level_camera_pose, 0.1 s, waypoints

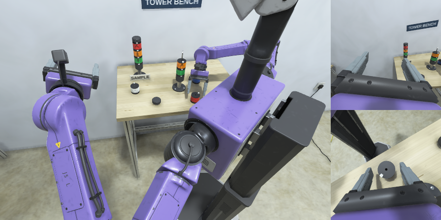R 190 635 754, -11 80 -59, -98 0 19, 76. L -249 282 444, -22 7 97, 92 34 18, 94. Base. Camera 1541, 2 72 69, 100 -3 0
R548659438489580441402500519076 L438571361478507597592534518094 B500500500

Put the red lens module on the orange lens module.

R547666436488580442402500520076
